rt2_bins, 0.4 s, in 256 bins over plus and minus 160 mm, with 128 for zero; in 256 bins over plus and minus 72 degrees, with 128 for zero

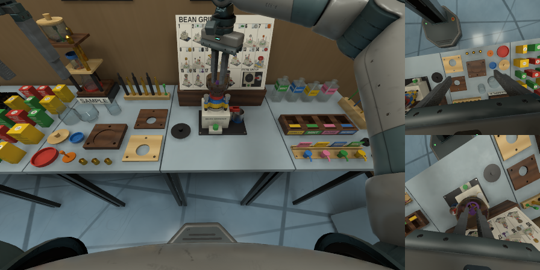R 648 -66 222, 0 0 -100, 61 80 0, 23. L 479 408 351, 0 0 -100, 0 100 0, 128. Base. Camera 131 1 545, 61 -1 -79, -1 -100 0

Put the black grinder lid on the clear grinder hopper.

0 113 161 160 128 127 129 209 128 128 128 128 128 128 0 128 128 128
